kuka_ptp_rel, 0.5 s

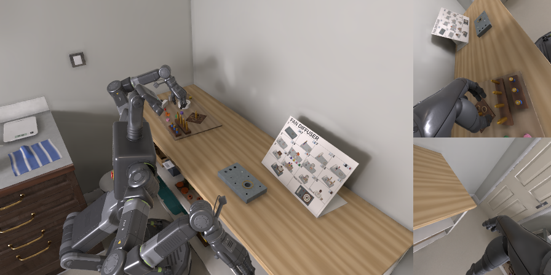R joints 119 112 -73 114 -109 96 -140, 298 -603 183, 0 0 -100, 70 -72 0, 96, tips 15 -12 123, 21 106 124, 4 106 125, -13 107 122, -28 104 102. L joints 74 107 -41 111 116 -82 -44, 339 472 172, 2 27 -96, -62 76 20, 38, tips 15 -20 124, 23 -73 126, 6 -73 125, -10 -40 66, -22 -39 60. Torso joints 166. Base. Camera 90 -1040 1033, 22 78 -59, 96 -28 -1

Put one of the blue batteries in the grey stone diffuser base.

R: PTP_REL {A1 -0.02, A2 0.02, A3 -0.07, A4 0.01, A5 -0.02, A6 -0.07, A7 0.02}
L: PTP_REL {A1 11.69, A2 6.92, A3 -17.78, A4 2.88, A5 6.63, A6 4.54, A7 -3.80}
L: GRIP(38.1)
